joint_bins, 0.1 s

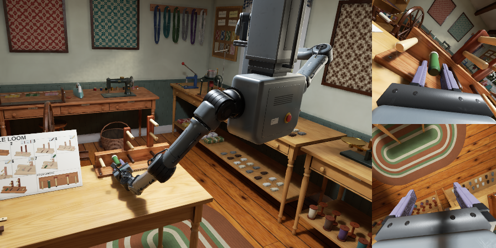R joints 7 123 -5 111 -70 31 -131, 383 -508 430, 14 6 -99, 91 -41 10, 94. L joints 15 39 -47 58 30 25 -93, 625 392 70, 98 -21 0, -18 -85 50, 35. Torso joints 739. Base. Camera -722 1050 836, 72 -61 -33, -63 -78 6

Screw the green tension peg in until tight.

128 128 128 128 128 128 128 255 124 126 139 130 118 130 158 76 128 128 128 128
